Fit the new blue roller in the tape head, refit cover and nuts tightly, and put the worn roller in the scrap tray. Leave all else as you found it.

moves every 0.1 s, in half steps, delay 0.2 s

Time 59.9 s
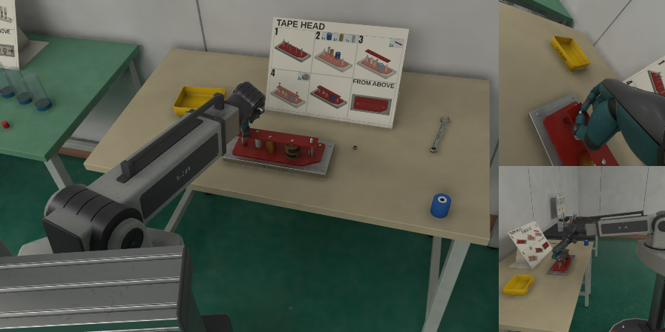C545 R474740532500600499475501597000t518536604i519557603m507533571r492529565l483531557e469686485

R496502504501384501500
R496502504500384503500
R497502503501386501500
R496502501503386497500t500510493m500500499r500500498
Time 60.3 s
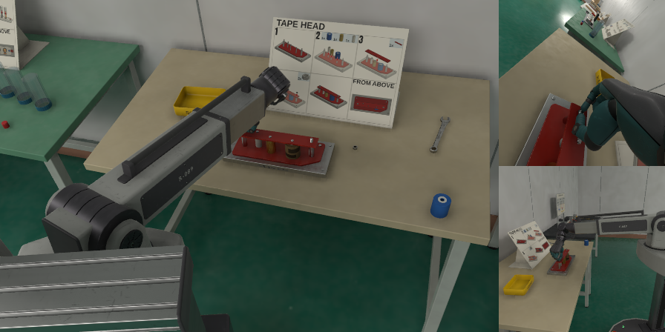C545 R473740533501600500411501545000t518536604i519557603m507533571r492529565l483531557e485687500

R497502500506386494500
R496502499507384493500
R497502500504402493500
R499502501501446496500
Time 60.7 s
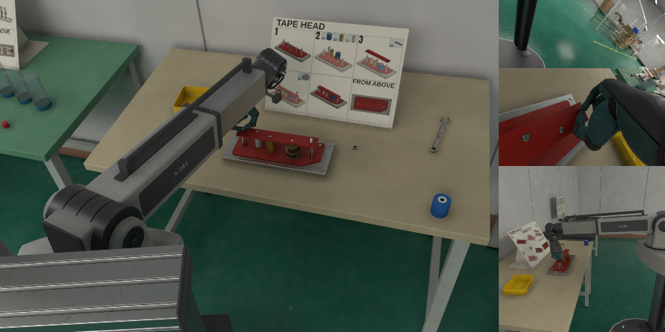C545 R473740533502600505407504464000t518536605i519557603m507533570r492529565l483531557e485687520

hold
R501502501
Ri502491495
Rt500506495i501494497
